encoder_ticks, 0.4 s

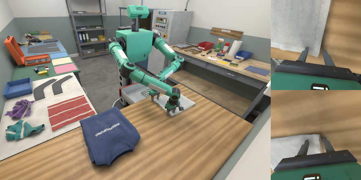R joints 80 16 -103 55 -83 69 41, 737 -115 838, -2 10 -100, -6 -99 -10, 52. L joints 72 0 -94 78 71 -87 76, 543 -104 841, 2 10 -99, -7 -99 -10, 52. Torso joints 676. Base. Camera 1130 -773 1555, -66 49 -58, 58 81 3
2961,2232,874,2672,1099,2831,2519,52,2863,2051,973,2933,2851,1053,2911,52,676,0,0,2048

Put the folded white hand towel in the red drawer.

2954,2225,873,2657,1099,2828,2512,52,2857,2050,970,2925,2846,1059,2907,52,676,0,0,2048
